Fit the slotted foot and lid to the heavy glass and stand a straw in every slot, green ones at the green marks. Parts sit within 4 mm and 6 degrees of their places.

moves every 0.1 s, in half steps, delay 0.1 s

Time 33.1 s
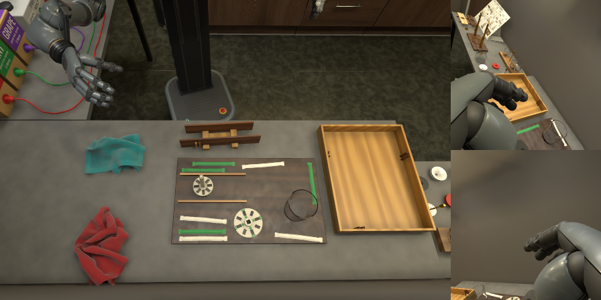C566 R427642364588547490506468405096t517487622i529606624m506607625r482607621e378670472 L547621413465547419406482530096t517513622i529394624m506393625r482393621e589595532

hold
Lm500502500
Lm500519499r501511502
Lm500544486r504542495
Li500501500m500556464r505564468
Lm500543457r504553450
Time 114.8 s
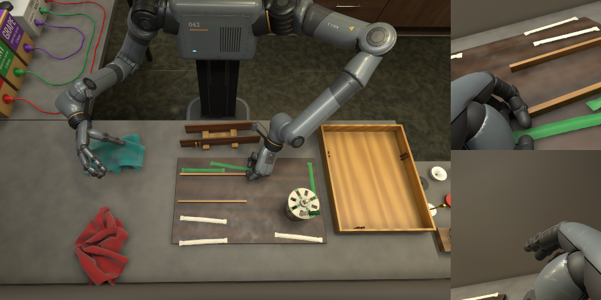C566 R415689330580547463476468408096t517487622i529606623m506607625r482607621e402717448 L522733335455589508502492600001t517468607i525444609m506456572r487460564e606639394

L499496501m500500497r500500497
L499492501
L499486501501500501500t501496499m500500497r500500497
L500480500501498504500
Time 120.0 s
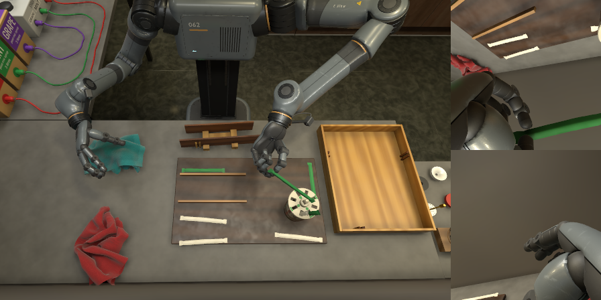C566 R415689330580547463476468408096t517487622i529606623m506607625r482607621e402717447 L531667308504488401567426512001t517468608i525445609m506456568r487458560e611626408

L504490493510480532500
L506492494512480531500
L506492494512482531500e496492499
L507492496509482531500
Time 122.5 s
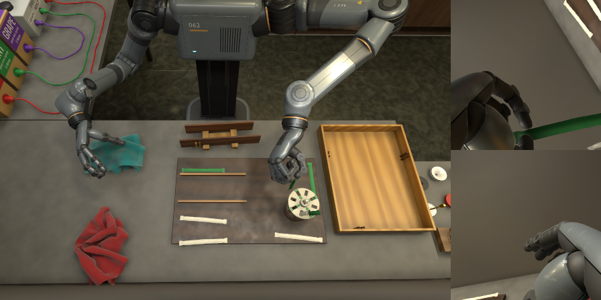C566 R415689330580547463476468408096t517487622i529606623m506607625r482607621e402717447 L545668302544545422588498548001t517468608i525445609m506456568r487458560e611627408

L504508459500496494500
L505506460500496494500
L502506466501496496500
L500508475500498497500
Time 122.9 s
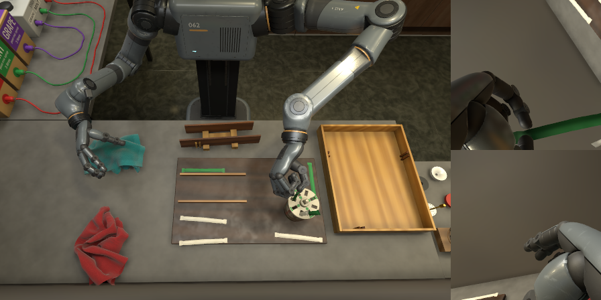C566 R415689330580547463476468408096t517487622i529606623m506607625r482607621e402717447 L546669293549543424586494551001t517468608i525445609m506456568r487458560e608627401

L498508484
L498510490
L500510494
L499508496
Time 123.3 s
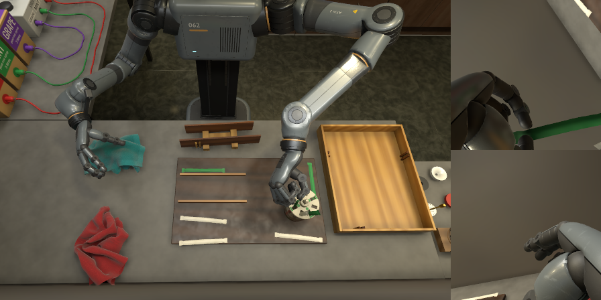C566 R415689330580547463476468408096t517487622i529606623m506607625r482607621e402717447 L546671289550542424585493552001t517468608i525445609m506456568r487458560e606628398

L500508497
L503506500500500503500
L506506506499500504500
L507504507499500504500
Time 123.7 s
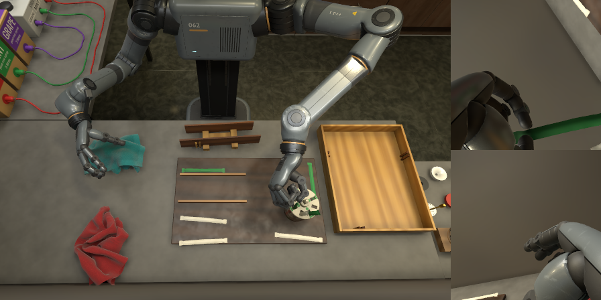C566 R415689330580546463476468408096t517487622i529606623m506607625r482607621e402717447 L546673288549542424585494552001t517468608i525445609m506456568r487458560e606629397

L506502506497500503500
hold
hold
hold
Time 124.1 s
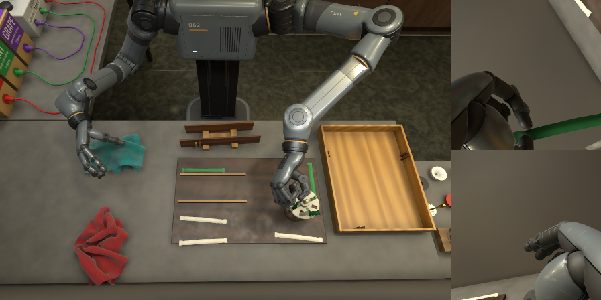C566 R415689330580547463476468408096t517487622i529606623m506607625r482607621e402717447 L547674290549542423585496552001t517468608i525445609m506456568r487458560e607630399

L504506501
L509514503500500503500
L511526505499500504500
L511534505497500506500
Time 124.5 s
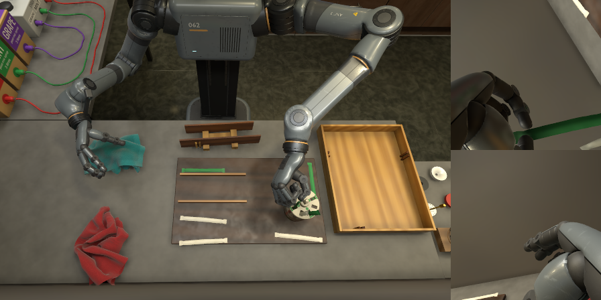C566 R415689330580546463476468408096t517487622i529606623m506607625r482607621e402717447 L548676290548543423585497552001t517468608i525445609m506456568r487458560e607631399

L510540504500500503500
L509542503503500500500e500506497
L506542503e500510494
L503534503e501512496
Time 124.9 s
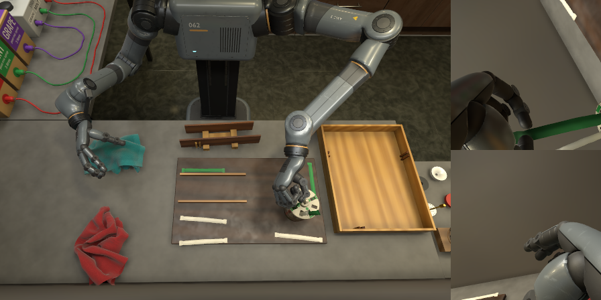C566 R415689330580547463476468408096t517487622i529606623m506607625r482607621e402717447 L550684291547544424585499552001t517468608i525445609m506456568r487458560e609634400

L506526503499500501500
L507518504496500504500
L507512504496500504500
L503510503497500503500
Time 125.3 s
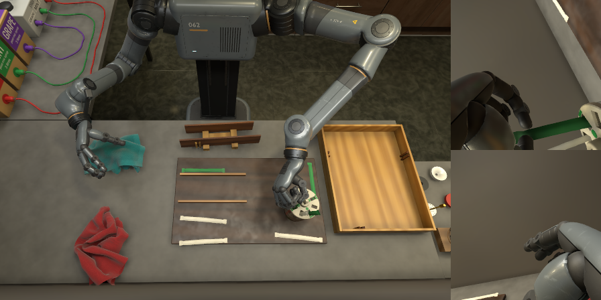C566 R415689330580547463476468408096t517487622i529606623m506607625r482607621e402717447 L551689291547544423585501552001t517468608i525445609m506456568r487458560e609637399

L501508501
L500508500
hold
hold
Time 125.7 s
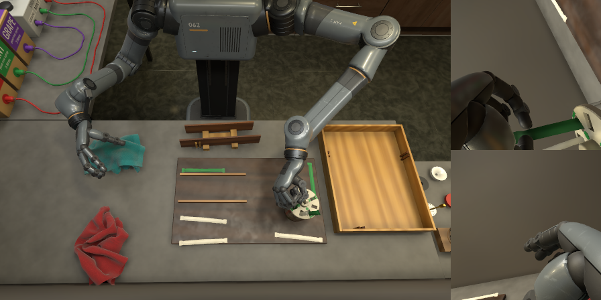C566 R415689330580547463476468408096t517487622i529606623m506607625r482607621e402717447 L551691291546543423585502552001t517468608i525445609m506456568r487458560e610638400

hold
Lt501498499i500501499
Lt500499500i500501500
Lt500501500i500499500
Lt500502500i500498500
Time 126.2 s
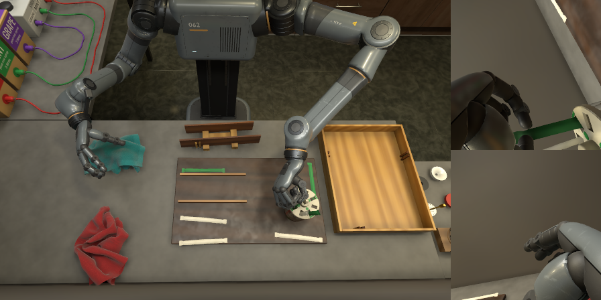C566 R415689330580547463476468408096t517487622i529606623m506607625r482607621e402717447 L551691291546543423585502552001t517468608i525444609m506456568r487458560e610638400

Lt500503500i500497500
Lt500506500i501492500m500500502r500501502
Lt500503500m500500505r500501504
Lt500501500m500500505r500501505
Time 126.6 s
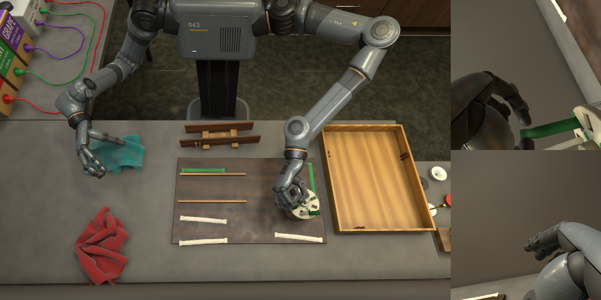C566 R415689330580547463476468408096t517487622i529606623m506607625r482607621e402717447 L551691291546543423585502552008t517472608i525439609m506456569r487459561e610638400

Lm500500504
Lt500499500m500500503r500500502
Lr500500501
Lr500500501
hold
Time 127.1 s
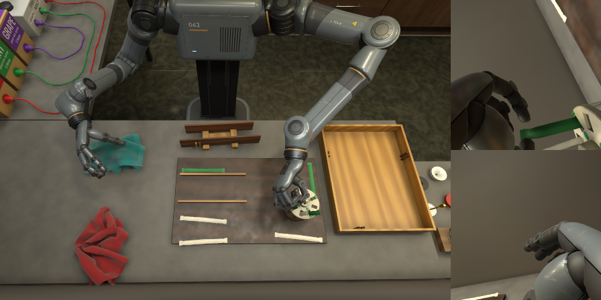C566 R415689330580547463476468408096t517487622i529606623m506607625r482607621e402717447 L551691291546543423585502552009t517472608i526436609m506456575r487460566e610638400

hold
L500498500
L499494499
L494490497
L490486496
L486480495501500501500
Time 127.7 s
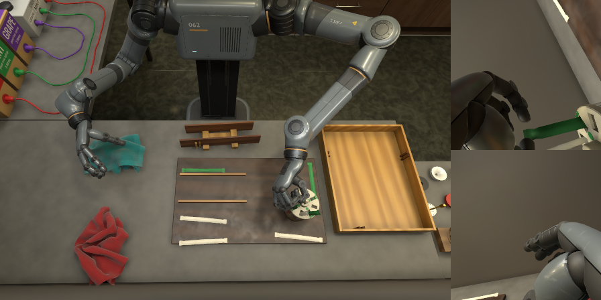C566 R415689330580547463476468408096t517487622i529606623m506607625r482607621e402717447 L551690291546543423585502552009t517472608i526436609m506456575r487460567e609638399

L486474495501498504500
L486472495503496508500
L484474493506494514500
L483480492509492522500
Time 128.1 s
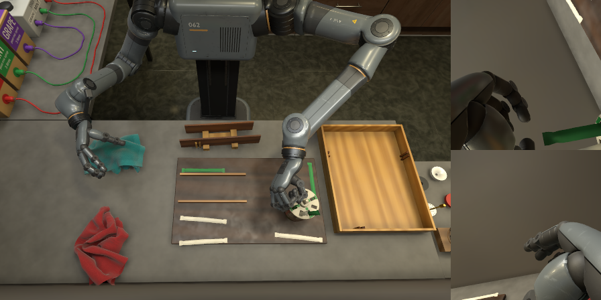C566 R415689330580547463476468408096t517487622i529606623m506607625r482607621e402717447 L548685290546547424584505554009t517472608i526436609m506456575r487460567e608636398

L480486492512488528500
L480494492515486531500
L480500492513484532500
L479502490513484532500
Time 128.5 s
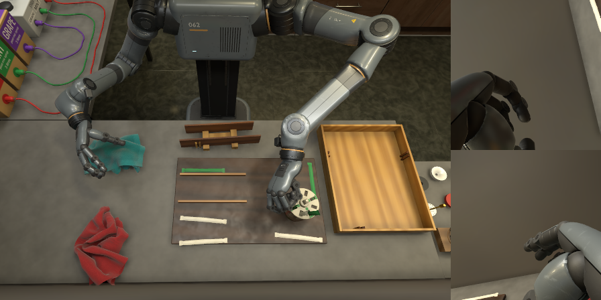C566 R415689330580547463476468408096t517487622i529606623m506607625r482607621e402717447 L543683288541563434577516562009t517472608i526436609m506456575r487460567e606634396

L476506491515484531500e486498480
L474510492515484531500e483494480
L474514492515484531500e486504480
L476518491513484529500e486510480
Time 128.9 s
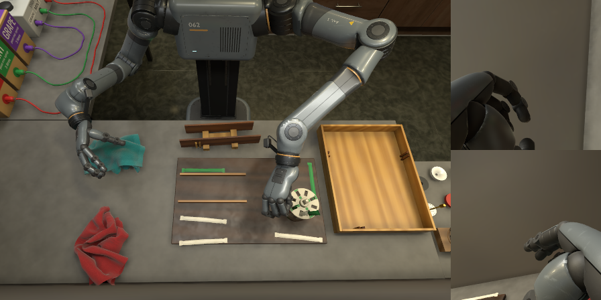C566 R415689330580547463476468408096t517487622i529606623m506607625r482607621e402717447 L538685287532578446564525573009t517472608i526436609m506456575r487460567e603634392

L474520492515482531500
L473524491516482529500
L470528491516482529500
L470530491515482528500
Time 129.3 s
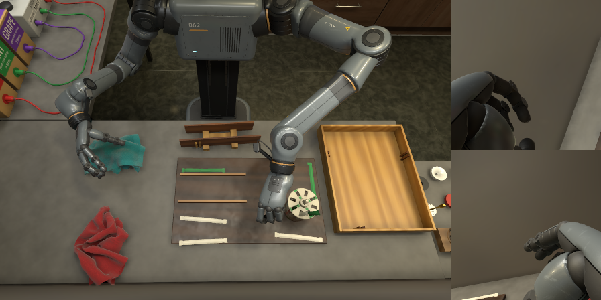C566 R415689330580547463476468408096t517487622i529606623m506607625r482607621e402717447 L532690285519589459547528584009t517472608i526436609m506456575r487460567e600636387

L472532492515482528500
L473534491515480528500
L472536489517480528500
L472538489517480528500
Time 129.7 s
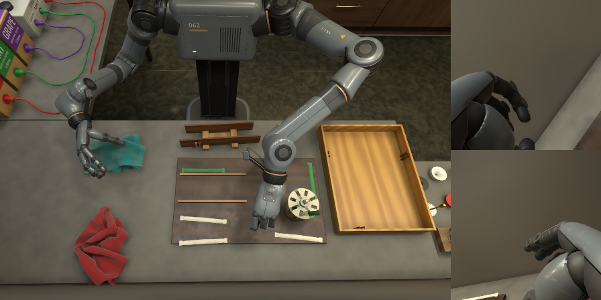C566 R415689330580547463476468408096t517487622i529606623m506607625r482607621e402717447 L525698284505596472529525592009t517472608i526436609m506456575r487460567e596641382

L472538489515480528500
L473540491515480528500e477520481
L472540489516480527500e478524482
L472540489516480527500e476526482
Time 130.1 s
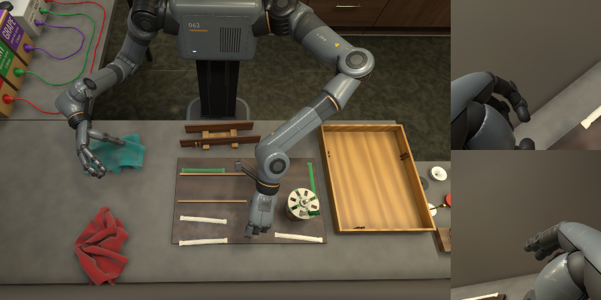C566 R415689330580547463476468408096t517487622i529606623m506607625r482607621e402717447 L518706282488598484510517598009t517472608i526436609m506456575r487460567e591646378

L474542489516480527500
L476540488516480527500
L474542489516480527500
L476538491515480525500
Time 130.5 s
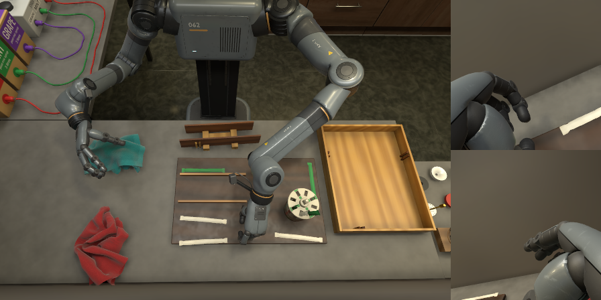C566 R415689330580547463476468408096t517487622i529606623m506607625r482607621e402717447 L512715280470595493493505600009t517472608i526436609m506456575r487460567e586652374

L480534492512482522500
L484524493510486518500
L491516494507490513500
L494508497
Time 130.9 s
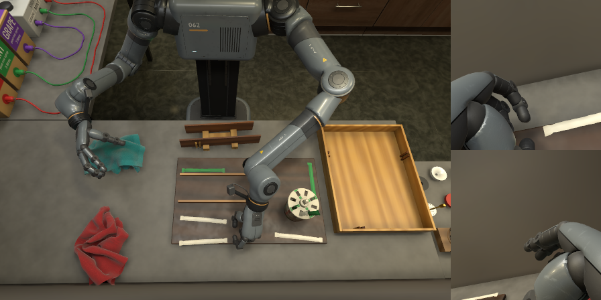C566 R415689330580547463476468408096t517487622i529606623m506607625r482607621e402717447 L507721278456590498481494598009t517472608i526436609m506456575r487460567e582658372

L499504499500498503500
hold
hold
hold
L494502497
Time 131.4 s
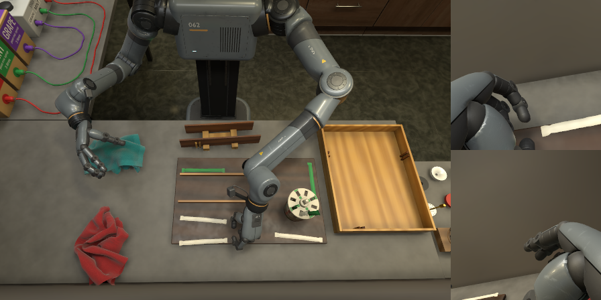C566 R415689330580547463476468408096t517487622i529606623m506607625r482607621e402717447 L507722278455589497480492598009t517472608i526436609m506456575r487460567e581659372

L489506495
L480514492
L476520488
L469526486
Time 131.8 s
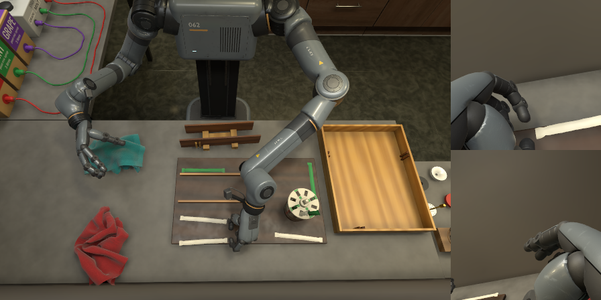C566 R415689330580547463476468408096t517487622i529606623m506607625r482607621e402717447 L504724276455589498480492598009t517472608i526436609m506456575r487460567e579661371

L467526485500502500500
L471528486
L479526488
L487522493e479510496
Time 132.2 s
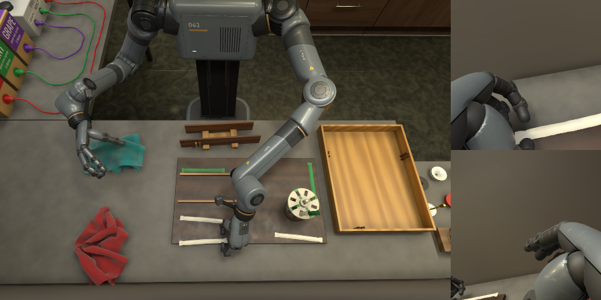C566 R415689330580547463476468408096t517487622i529606623m506607625r482607621e402717447 L497730273455589498481492598009t517472608i526436609m506456575r487460567e571665369

L496518499e490506499
L500512500e496502499
L500508500
hold
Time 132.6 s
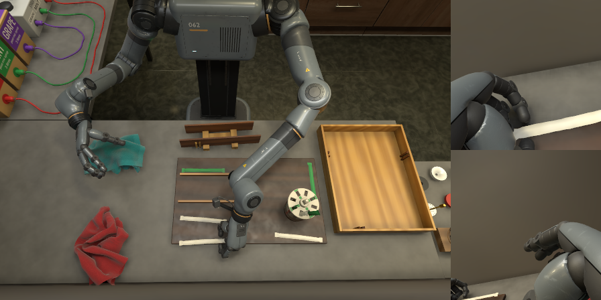C566 R415689330580546463476468408096t517487622i529606623m506607625r482607621e402717447 L496733273454589498481492598009t517472607i526436609m506456575r487460567e568666368

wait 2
L500500500t500496500i500505499
L500494500
Lt500496500i500505500
Li500504500
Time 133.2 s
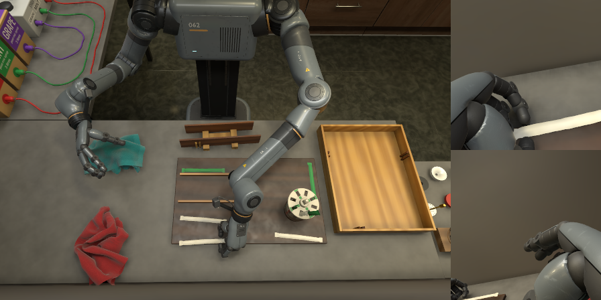C566 R415689330580547463476468408096t517487622i529606623m506607625r482607621e402717447 L496733273455589498481492598005t517469607i525439609m506456575r487460567e568666368

Li500504500
Lt500498500i500505500
Lt500497500i500505500
Lt500496500i500505500
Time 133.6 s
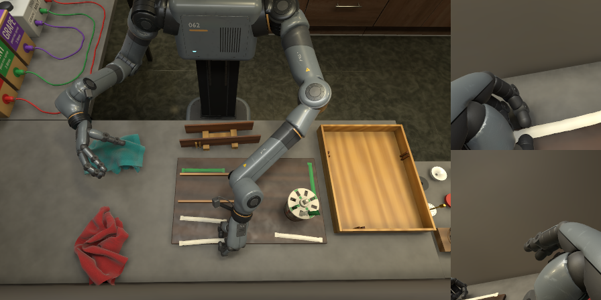C566 R415689330580546463476468408096t517487622i529606623m506607625r482607621e402717447 L496733273455589498481492598000t518467607i525444609m506456575r487460567e568666368

Lt500499500i500501500
Lt500498499i500501499m500500498r500500499
Lt501496498i500503498m500500497r500500497
Li500503499
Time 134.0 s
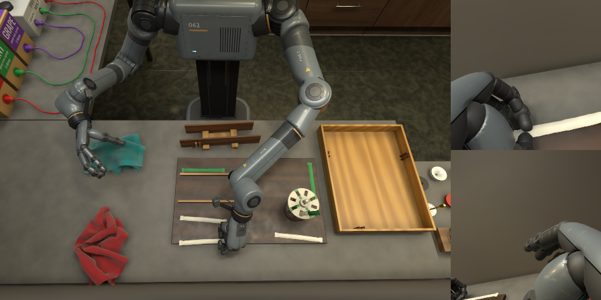C566 R415689330580547463476468408096t517487622i529606623m506607625r482607621e402717447 L496732273455589498481492598000t517465608i524448608m506456574r487460566e568666368

Lt500497499m500500497r500500497
L500496500t500499500m500500497r500500497
L500492500m500500497
L501484501499500499500t500499500r500499498
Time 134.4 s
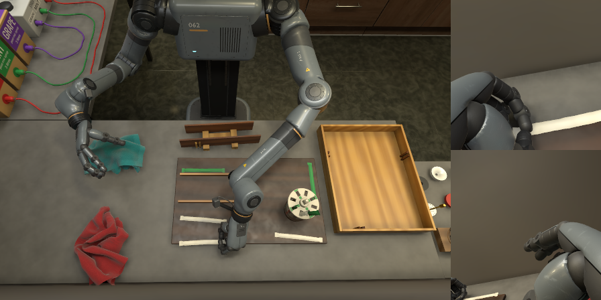C566 R415689330580547463476468408096t517487622i529606623m506607625r482607621e402717447 L496732273455589498481492598000t518462607i524450608m506456571r487460563e568666368

L504478504497502497500t500498500m500500498
L510470507493508496500t500498499i500502499r500499499
L516462512490514493500t500497499m500500498r500499498
L524454518484518490500i500503499
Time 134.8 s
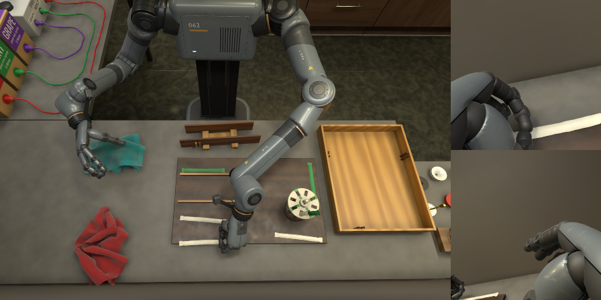C566 R415689330580546463476468408096t517487622i529606623m506607625r482607621e402717447 L497728273456590497483495598000t517462607i524450608m506456568r487459561e571664368

L527452524481520488500m500499498
L519470518487514493500t500499500i500501500
Li500501500m500500501r500501501
L500502500500502500500
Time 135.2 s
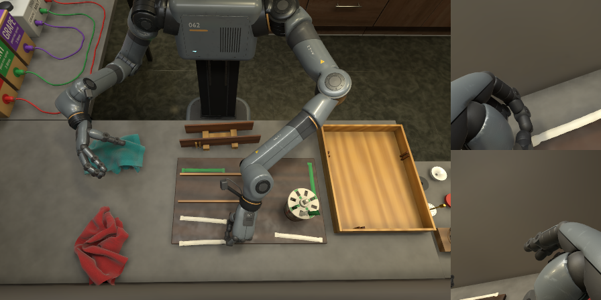C566 R415689330580546463476468408096t517487622i529606623m506607625r482607621e402717447 L502719277462592491495508600000t517462607i524451608m506455566r487458559e580659372

Lm500501502
Lt501498499r500500501
Li500502499m500500501
Lr500500501
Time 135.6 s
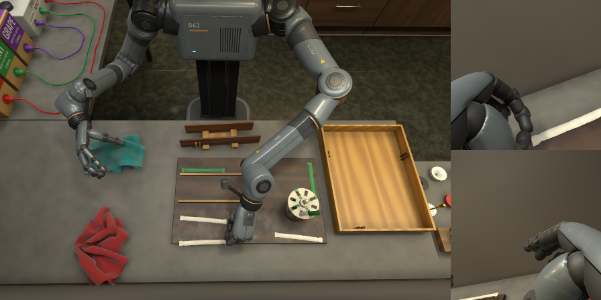C566 R415689330580546463476468408096t517487622i529606623m506607625r482607621e402717447 L502719277462592491496508600000t517462607i524450608m506456568r487459560e580659372

hold
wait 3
L499504499501498501500t500499500i500499500m500500501r500500501
L494510494504496501500t500504500i501493500m500500503r500501503
L490520490507492504500t500508501i501488501m500500506r500501505
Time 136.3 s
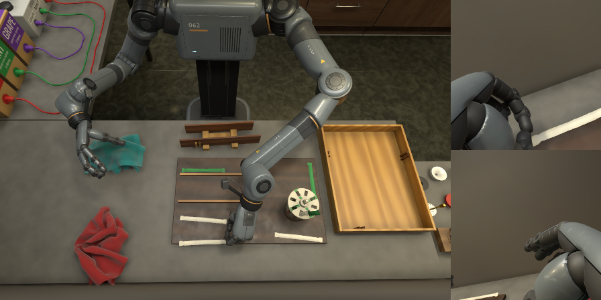C566 R415689330580547463476468408096t517487622i529606623m506607625r482607621e402717447 L502720277461592491495507600000t517462607i524450608m506456568r487459561e580659372

L486528486510490507500t500509501i501487501r500501505
L483534483514488508500t500506500m500500504
L483536483514486508500
L486534486510488507500
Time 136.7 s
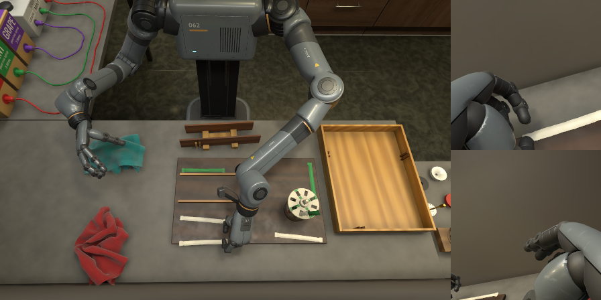C566 R415689330580547463476468408096t517487622i529606623m506607625r482607621e402717447 L499725274458591496488499599007t517470608i525437609m506456574r487460567e574662369

L490532490507492504500t500501500
L494524494503496503500
L499518499501498501500
L501512501
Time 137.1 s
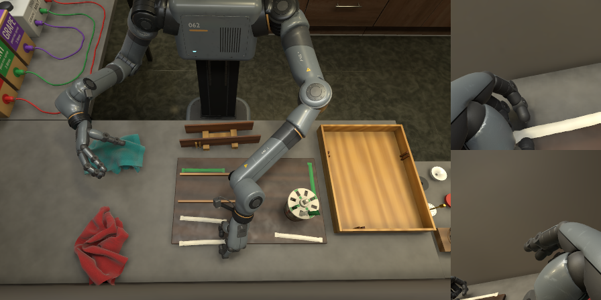C566 R415689330580547463476468408096t517487622i529606623m506607625r482607621e402717447 L497732272455589499482492598009t517471608i526436609m506456575r487460567e568666368

L500506500
L500504500
hold
hold
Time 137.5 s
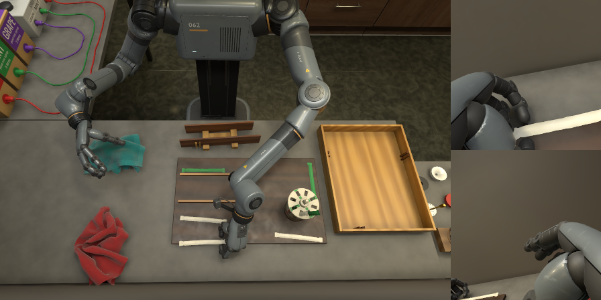C566 R415689330580546463476468408096t517487622i529606623m506607625r482607621e402717447 L497733272454589499482492598009t517471607i526436609m506456575r487460567e567667368

L500500500t500496501i500506500
L500496500
Lt500496500
Li500506500
Lt500498500i500506500
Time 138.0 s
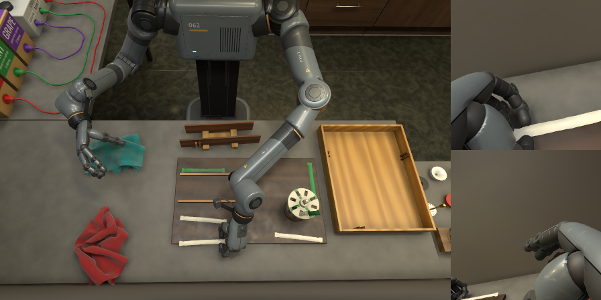C566 R415689330580546463476468408096t517487622i529606623m506607625r482607621e402717447 L497733272455589499482492598004t518468608i525441609m506456575r487460567e568667368

Lt500498500i500506499
Lt500500499i500502498
Lt501497498i500503497m500500497r500500498
Lr500500497
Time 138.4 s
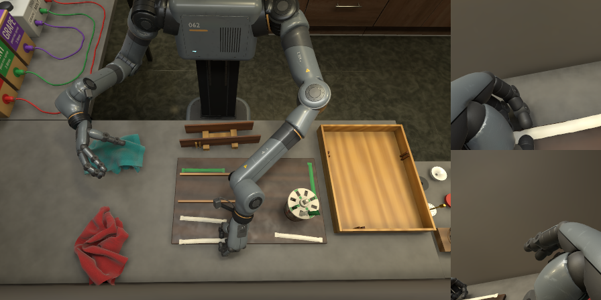C566 R415689330580546463476468408096t517487622i529606623m506607625r482607621e402717447 L497733272455589499482492598001t517468608i525445610m506456575r487460567e568667368

Lt501494498i500504498m500500497
Lm500500497r500500497
Lm500500497r500500497
Lt501495498m500500497r500500497
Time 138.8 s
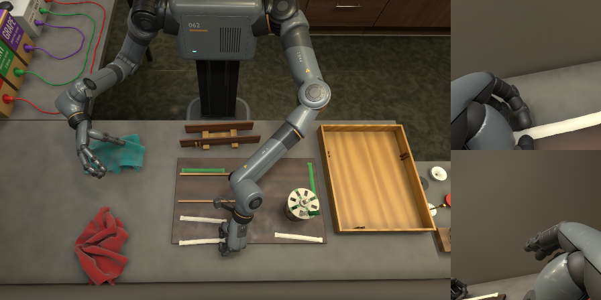C566 R415689330580546463476468408096t517487622i529606623m506607625r482607621e402717447 L497733272455589499482492598001t517468608i525445609m506456572r487460564e568667368

L500496500
L500492500m500500497r500500497
L503486500499500499500
L506478503497502497500e514482503
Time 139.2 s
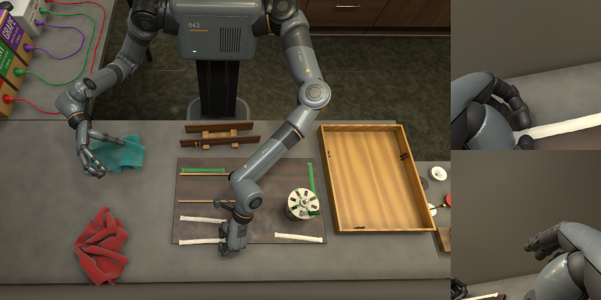C566 R415689330580547463476468408096t517487622i529606623m506607625r482607621e402717447 L497732272455589499482492598001t517468608i525444609m506456569r487460561e568667368

L513468510493508496500m500499498r500499499e530478507
L520460514489514495500e543474511
L529454519483518492500e554472516
L536448523480522489500r500498499
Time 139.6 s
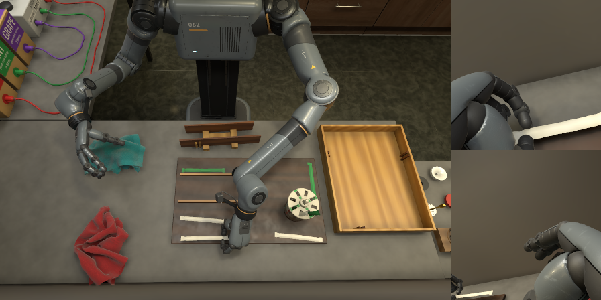C566 R415689330580546463476468408096t517487622i529606623m506607625r482607621e402717447 L499727273457590497486497599001t517468608i525444609m506456566r487459559e573663369

L537448528479524488500
L537448530477526486500
L537450530477526486500
L536450529477526486500
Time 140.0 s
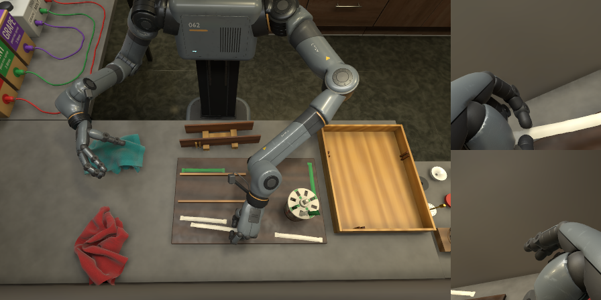C566 R415689330580546463476468408096t517487622i529606623m506607625r482607621e402717447 L507715279464593488505515599002t517468608i525444609m506455565r486457557e586657375

L534452531479526485500
L534452531479526485500
L534452531479524485500
L533456532477524483500
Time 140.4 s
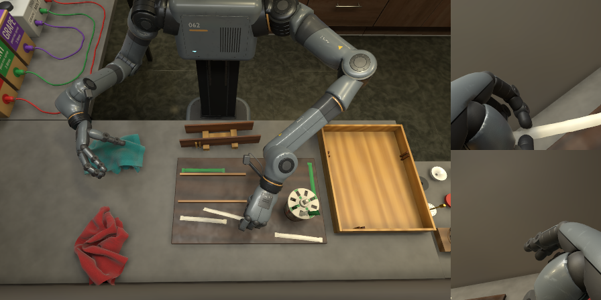C566 R415689330580546463476468408096t517487622i529606623m506607625r482607621e402717447 L515704285471593478526530592002t517468608i525444609m506455565r486457557e597651383

L530458532477524483500
L530460532477524483500
L530460532477524483500
L530464532477524483500
